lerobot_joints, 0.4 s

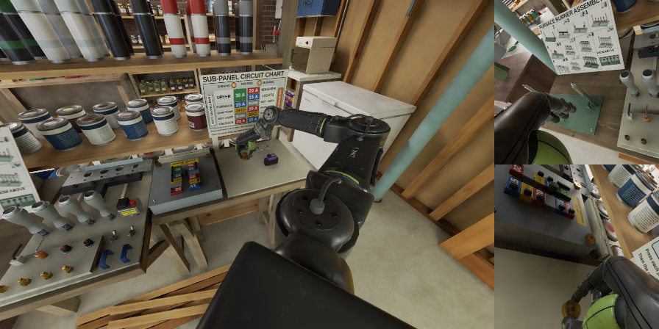R joints 84 104 -92 89 117 -52 -43, 355 -585 915, 2 1 -100, 95 30 2, 9, tips 15 30 124, 15 64 125, 7 45 63, -10 43 56, -22 42 51. L joints 101 30 -68 85 67 -95 49, 574 137 1146, 0 0 -100, -100 0 0, 96, tips 15 12 123, 21 -106 124, 4 -106 125, -13 -107 122, -28 -104 102. Torso joints 383. Base. Head -61 40. Camera 63 -77 1361, 37 -67 -64, -88 -48 0
{"right_j1.pos": 84.4, "right_j2.pos": 104.4, "right_j3.pos": -91.8, "right_j4.pos": 88.7, "right_j5.pos": 116.9, "right_j6.pos": -52.5, "right_j7.pos": -43.4, "right_grip.pos": 10, "right_thumb_x.pos": 15.1, "right_thumb_y.pos": 30.3, "right_thumb_z.pos": 123.8, "right_index_x.pos": 15.1, "right_index_y.pos": 64.4, "right_index_z.pos": 124.9, "right_middle_x.pos": 6.7, "right_middle_y.pos": 44.9, "right_middle_z.pos": 62.9, "right_ring_x.pos": -10.1, "right_ring_y.pos": 43.4, "right_ring_z.pos": 55.6, "right_little_x.pos": -22.1, "right_little_y.pos": 42.1, "right_little_z.pos": 50.6, "left_j1.pos": 101.1, "left_j2.pos": 30.4, "left_j3.pos": -68.4, "left_j4.pos": 84.9, "left_j5.pos": 67.3, "left_j6.pos": -95.3, "left_j7.pos": 49.3, "left_grip.pos": 100, "left_thumb_x.pos": 15.0, "left_thumb_y.pos": 12.0, "left_thumb_z.pos": 123.1, "left_index_x.pos": 21.1, "left_index_y.pos": -105.6, "left_index_z.pos": 124.2, "left_middle_x.pos": 4.0, "left_middle_y.pos": -106.2, "left_middle_z.pos": 125.3, "left_ring_x.pos": -12.6, "left_ring_y.pos": -106.9, "left_ring_z.pos": 121.5, "left_little_x.pos": -28.2, "left_little_y.pos": -104.4, "left_little_z.pos": 102.2, "t1.pos": 382.8, "forward.pos": 0.0, "left.pos": 0.0, "turn_left.pos": 0.0, "pan.pos": -61.1, "tilt.pos": 39.9}

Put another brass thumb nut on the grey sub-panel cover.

{"right_j1.pos": 86.9, "right_j2.pos": 99.4, "right_j3.pos": -83.8, "right_j4.pos": 90.9, "right_j5.pos": 122.3, "right_j6.pos": -71.3, "right_j7.pos": -58.2, "right_grip.pos": 0, "right_thumb_x.pos": 16.7, "right_thumb_y.pos": 41.6, "right_thumb_z.pos": 120.4, "right_index_x.pos": 16.9, "right_index_y.pos": 52.5, "right_index_z.pos": 121.6, "right_middle_x.pos": 6.7, "right_middle_y.pos": 44.9, "right_middle_z.pos": 62.8, "right_ring_x.pos": -10.2, "right_ring_y.pos": 43.7, "right_ring_z.pos": 55.5, "right_little_x.pos": -21.5, "right_little_y.pos": 41.7, "right_little_z.pos": 50.9, "left_j1.pos": 101.1, "left_j2.pos": 30.4, "left_j3.pos": -68.4, "left_j4.pos": 84.9, "left_j5.pos": 67.3, "left_j6.pos": -95.3, "left_j7.pos": 49.3, "left_grip.pos": 100, "left_thumb_x.pos": 15.0, "left_thumb_y.pos": 11.9, "left_thumb_z.pos": 123.1, "left_index_x.pos": 21.1, "left_index_y.pos": -105.6, "left_index_z.pos": 124.2, "left_middle_x.pos": 4.0, "left_middle_y.pos": -106.2, "left_middle_z.pos": 125.3, "left_ring_x.pos": -12.6, "left_ring_y.pos": -106.9, "left_ring_z.pos": 121.5, "left_little_x.pos": -28.2, "left_little_y.pos": -104.4, "left_little_z.pos": 102.2, "t1.pos": 382.8, "forward.pos": -0.1, "left.pos": 0.1, "turn_left.pos": 0.0, "pan.pos": -61.1, "tilt.pos": 39.9}
